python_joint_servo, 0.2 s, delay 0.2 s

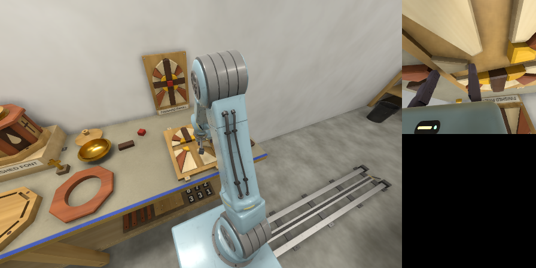R joints -6 25 -12 127 8 19 -14, 489 -36 879, 21 -4 -98, 13 99 -2, 59. Torso joints 467. Base. Head -22 45. Camera 15 154 1457, 66 -27 -71, -38 -92 0
arm.servo_j([-0.105, 0.429, -0.215, 2.222, 0.138, 0.338, -0.246])
arm.gripper.move(0.059)
torso.move(0.467)
base.move(0.000, 0.000, 0.000)
head.move(-0.391, 0.783)

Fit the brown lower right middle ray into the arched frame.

arm.servo_j([-0.135, 0.410, -0.315, 2.165, 0.150, 0.482, -0.116])
